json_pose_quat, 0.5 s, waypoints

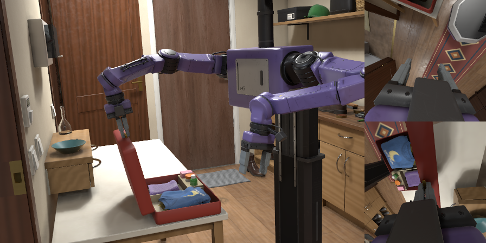R 630 -138 303, -16 4 -99, 95 -25 -16, 8. L 353 264 202, 21 -5 -98, -97 8 -21, 70. Base. Camera 1125 1207 619, -47 -86 -20, -87 49 -7
{"right": {"position": [0.630, -0.138, 0.303], "rotation": [0.064, -0.790, -0.608, 0.049], "gripper": 0.008}, "left": {"position": [0.353, 0.264, 0.202], "rotation": [0.058, -0.674, 0.731, -0.090], "gripper": 0.070}, "base": [0.000, 0.000, 0.000]}

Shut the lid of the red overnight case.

{"right": {"position": [0.591, -0.128, 0.308], "rotation": [0.009, -0.792, -0.610, 0.003], "gripper": 0.005}}
